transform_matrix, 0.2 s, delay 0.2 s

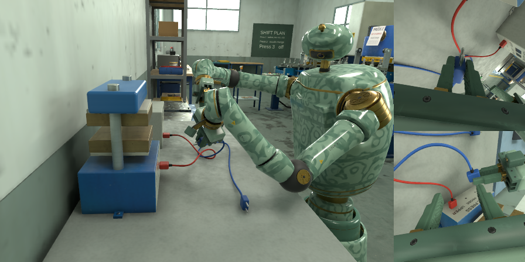R 571 13 212, 3 72 -70, -13 69 71, 54. L 599 149 147, 15 -65 -74, 39 -65 65, 17. Base. Camera 705 1002 441, -10 -95 -29, -99 10 3
right matrix: -0.991 -0.133 0.032 0.571 -0.069 0.693 0.717 0.013 -0.118 0.709 -0.696 0.212; gripper: 0.054
left matrix: 0.907 0.394 0.149 0.599 0.389 -0.649 -0.654 0.149 -0.161 0.651 -0.742 0.147; gripper: 0.017
base: 0.000 0.000 0.000

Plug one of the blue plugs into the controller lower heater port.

right matrix: -0.955 -0.295 0.037 0.585 -0.167 0.636 0.754 0.074 -0.246 0.714 -0.656 0.188
left matrix: 0.939 0.305 0.163 0.605 0.329 -0.649 -0.685 0.127 -0.103 0.697 -0.710 0.151; gripper: 0.000
